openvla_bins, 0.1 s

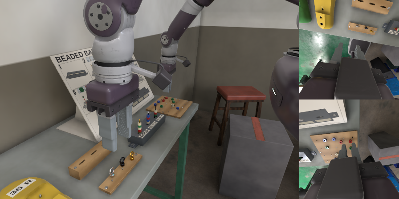R 81 -51 935, -2 92 39, 39 -36 85, 18. L -64 75 401, -2 91 40, 46 -35 82, 40. Base. Camera 389, 1 -92 -40

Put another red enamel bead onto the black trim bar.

129 132 131 128 127 127 49 128 128 128 128 128 128 108 128 128 128
